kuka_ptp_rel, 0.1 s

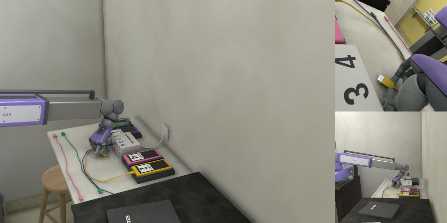R joints -18 77 223 -11 -115 163, 608 133 -4, -5 -3 -100, -83 -56 6, 0, tips 18 35 103, 19 60 104, 7 32 75, -8 29 70, -16 30 60. Torso joints 704. Base. Camera 263 -1152 781, 42 82 -39, 89 -45 3

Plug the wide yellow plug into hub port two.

SET_middle({middle_x 0.1, middle_y 0.4, middle_z -1.4})
SET_ring({ring_x 0.1, ring_y 0.4, ring_z -1.8})
SET_little({little_x -0.4, little_y 1.0, little_z -0.3})
